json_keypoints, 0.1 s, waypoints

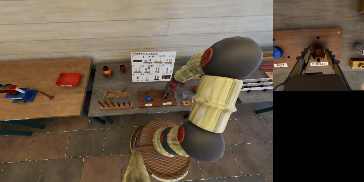R 406 -123 58, 0 0 -100, 0 -100 0, 49. Base. Camera 39 186 872, 47 -3 -88, -6 -100 0
{"arm": {"points": [405.8, -123.0, 177.8, 405.9, -88.4, 57.8, 406.1, -157.1, 57.7]}, "base": [0.0, 0.0, 0.000]}

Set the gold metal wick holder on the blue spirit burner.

{"arm": {"points": [406.4, -122.5, 178.2, 406.3, -85.7, 58.2, 406.3, -159.5, 58.3]}, "base": [0.0, 0.9, 0.000]}
